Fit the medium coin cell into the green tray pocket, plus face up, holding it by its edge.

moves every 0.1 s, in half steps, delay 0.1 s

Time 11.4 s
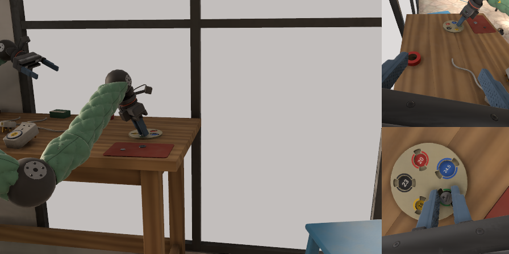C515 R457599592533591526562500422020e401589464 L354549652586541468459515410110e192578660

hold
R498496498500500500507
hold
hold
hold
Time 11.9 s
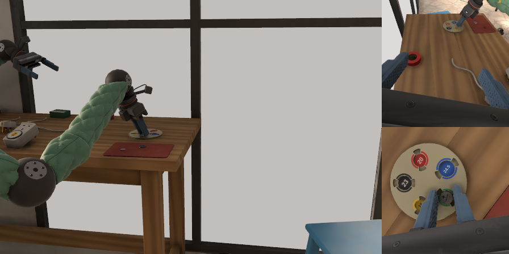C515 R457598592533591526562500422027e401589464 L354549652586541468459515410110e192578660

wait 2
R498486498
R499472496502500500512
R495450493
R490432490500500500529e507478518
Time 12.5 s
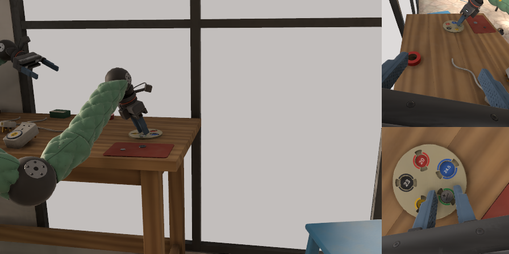C515 R457595592533591527562500421027e402587464 L354549652586541468459515410110e192578660

R482414485e509474516
R477410480500500500510e517462505
R477422480e519460497
R483442483
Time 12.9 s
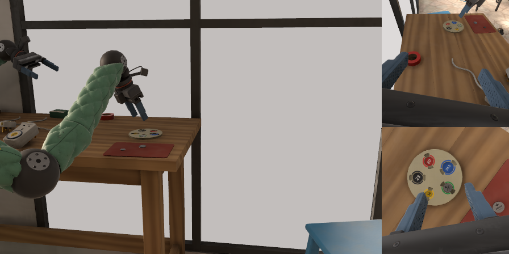C515 R453578589534590526562500421060e406580463 L354549652586541468459515410110e192579660

R490468490
hold
R498498498
hold
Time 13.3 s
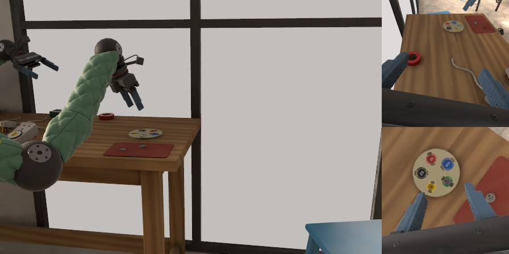C515 R451573588533590526562500422060e407579463 L354549652586541468459515410110e192579660

hold
hold
hold
hold
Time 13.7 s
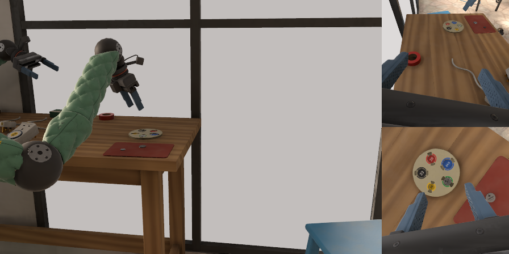C515 R451573588533591526562500422060e407579463 L354549652586541468459515410110e192579660

hold
hold
hold
hold
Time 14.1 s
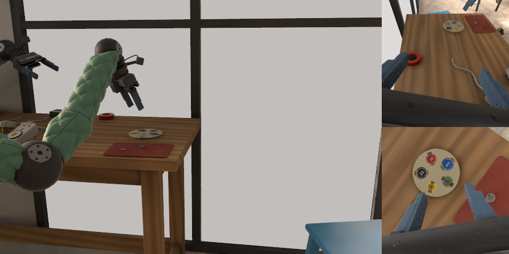C515 R451573588533591526562500422060e407579463 L354549652586541468459515410110e192579660

done
